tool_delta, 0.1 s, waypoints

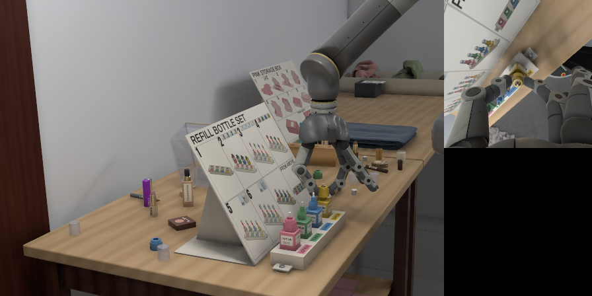R 221 443 1412, 0 100 0, 99 0 17, 21, tips 0 -23 175, 30 110 169, 0 20 177, -30 109 169. Base. Camera 543, -1 24 97, 100 3 0

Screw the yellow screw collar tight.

R500500500500500530486t500517493i500495503m500473488r500499501 B500500500
